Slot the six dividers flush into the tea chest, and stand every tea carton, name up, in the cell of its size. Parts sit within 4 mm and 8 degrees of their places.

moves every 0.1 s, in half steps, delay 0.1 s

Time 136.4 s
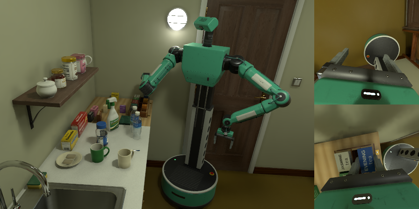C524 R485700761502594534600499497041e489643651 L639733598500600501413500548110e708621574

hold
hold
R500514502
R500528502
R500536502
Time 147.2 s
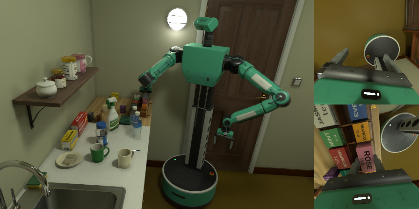C524 R484701725500600499600500498041e488622637 L639733598500600501413500548110e708621574

R500536502
R500534502
R500526502
R500516502500500500510
R500506502500500500509
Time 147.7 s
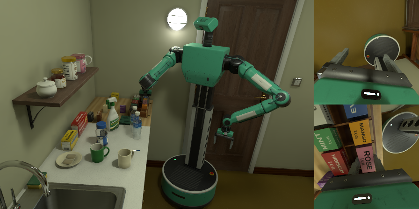C524 R484709725500600499600500498050e489626638 L639733598500600501413500548110e708621574

hold
hold
R500496502
R500474502
R494450498500496500500
R467446478500486500500
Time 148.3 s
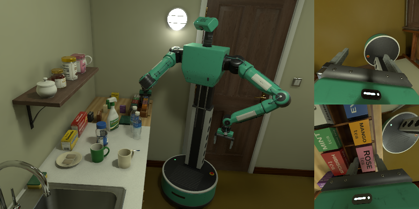C524 R483706725500600500600500498050e489623637 L639733598500600501412500548110e708621574

R438456457500474500500
R418474446500464500500
R413488442500460500540
R409496442500456500540
R409498442500454500540
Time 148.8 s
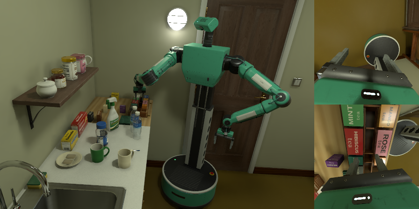C524 R465697712500600500596500526072e495614630 L639733598500600501413500548110e708621574

R411500440500450500500
R411500440498448502500
R411500440498446502500
R409498442500446502500e496500504
R409498442500446500500
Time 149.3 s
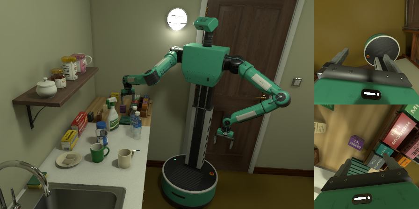C524 R441697696501600500574499568101e497614629 L639733598500600501413500548110e708621574

R411498442498446500500
R411500442498448502500
R409500440498448502500
R411500440500450502500
R411500442500452502500
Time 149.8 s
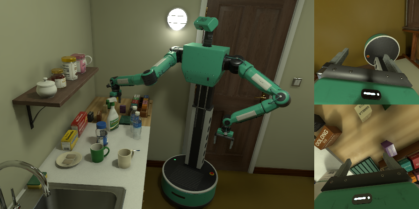C524 R417697680501600500533499594101e491616633 L639733598500600501412500548110e708621574

R411500442498454502500
R411502444498458502500
R420510448498466502500
R434516457500474502500
R455520472500482502500
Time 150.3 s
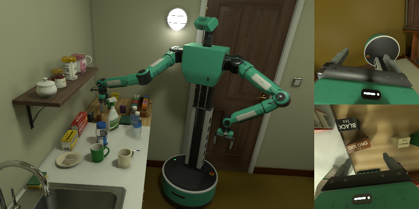C524 R395699664501600501496499600101e480619643 L639733598500600501413500548110e708621574

R475520485498488502500
R490514496
hold
hold
hold
